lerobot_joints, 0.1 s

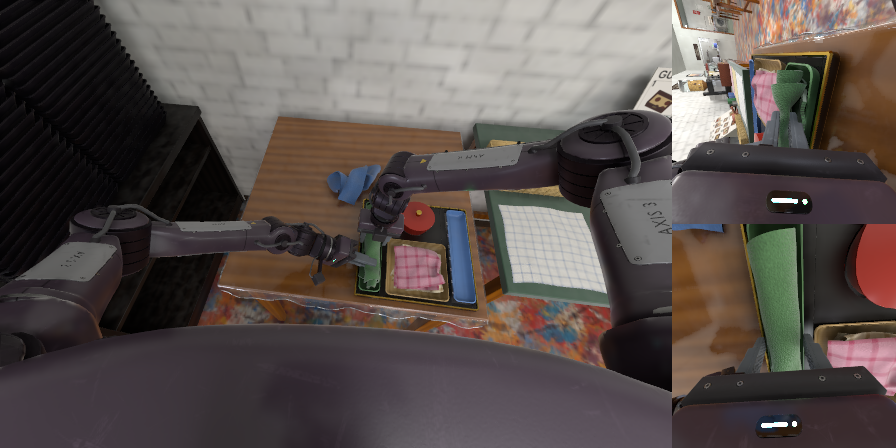R joints 84 19 -124 83 -50 -1 -20, 471 -86 743, 1 7 -100, -8 -99 -7, 54. L joints 52 29 -104 78 -11 25 127, 399 -76 742, -7 -89 -45, 7 45 -89, 12. Torso joints 739. Base. Head 3 60. Camera 123 3 1433, 50 3 -87, 5 -100 0
{"right_j1.pos": 83.8, "right_j2.pos": 19.3, "right_j3.pos": -123.8, "right_j4.pos": 83.2, "right_j5.pos": -50.0, "right_j6.pos": -0.9, "right_j7.pos": -20.5, "right_grip.pos": 49, "left_j1.pos": 51.7, "left_j2.pos": 29.0, "left_j3.pos": -104.2, "left_j4.pos": 78.0, "left_j5.pos": -10.8, "left_j6.pos": 25.3, "left_j7.pos": 126.9, "left_grip.pos": 11, "t1.pos": 739.3, "forward.pos": 0.0, "left.pos": 0.0, "turn_left.pos": 0.0, "pan.pos": 2.9, "tilt.pos": 59.9}

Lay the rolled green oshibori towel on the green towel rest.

{"right_j1.pos": 83.8, "right_j2.pos": 19.3, "right_j3.pos": -123.8, "right_j4.pos": 83.3, "right_j5.pos": -50.0, "right_j6.pos": -0.9, "right_j7.pos": -20.5, "right_grip.pos": 24, "left_j1.pos": 51.7, "left_j2.pos": 29.0, "left_j3.pos": -104.2, "left_j4.pos": 77.9, "left_j5.pos": -10.8, "left_j6.pos": 25.4, "left_j7.pos": 126.8, "left_grip.pos": 9, "t1.pos": 739.2, "forward.pos": 0.0, "left.pos": 0.1, "turn_left.pos": 0.0, "pan.pos": 2.9, "tilt.pos": 59.9}
